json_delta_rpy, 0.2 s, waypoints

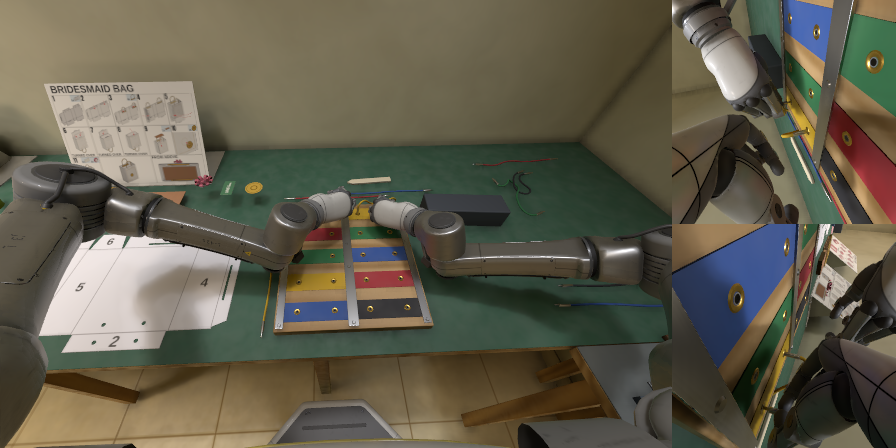R 637 -165 45, 85 -21 -48, 24 97 0, 0, tips 18 43 122, 20 58 122, 7 49 69, -11 46 61. L 631 -10 82, 87 13 -48, -15 99 0, 21, tips 15 -25 123, 17 -76 124, 7 -47 80, -11 -44 71. Base. Head -2 49. Camera 133 -4 557, 66 -3 -75, -4 -100 0

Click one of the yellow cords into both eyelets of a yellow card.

{"right": {"position": {"x": 0.0, "y": 0.0, "z": -4.0}, "rotation": {"roll": 0.4, "pitch": 0.7, "yaw": 0.1}, "thumb": {"thumb_x": 6.0, "thumb_y": 27.8, "thumb_z": -15.0}, "index": {"index_x": 6.1, "index_y": -24.1, "index_z": -18.1}, "middle": {"middle_x": -0.1, "middle_y": -1.2, "middle_z": 0.5}, "ring": {"ring_x": 0.1, "ring_y": -0.9, "ring_z": -0.3}}, "left": {"position": {"x": -0.8, "y": 0.9, "z": 0.5}, "rotation": {"roll": 0.5, "pitch": 0.3, "yaw": -0.3}, "grip": 0.19, "thumb": {"thumb_x": 0.8, "thumb_y": 0.2, "thumb_z": 0.0}, "index": {"index_x": 0.1, "index_y": 0.5, "index_z": 0.0}, "middle": {"middle_x": 0.0, "middle_y": -0.1, "middle_z": -0.7}, "ring": {"ring_x": 0.0, "ring_y": -0.4, "ring_z": -1.1}}, "base": {"forward": 0.5, "left": 0.0, "turn_left": 0.0}}
